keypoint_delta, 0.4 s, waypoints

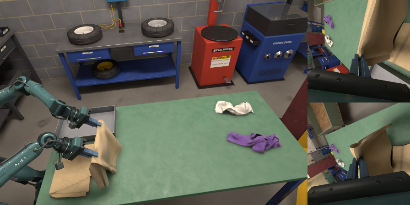R -304 753 464, 70 71 9, -71 70 -8, 7. L -325 751 640, 70 71 8, -70 71 -8, 5. Base. Camera 1823, -3 69 73, 100 5 0

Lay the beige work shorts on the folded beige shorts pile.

R355594482519473503530471504 L355596482528471503517474502 B500500500
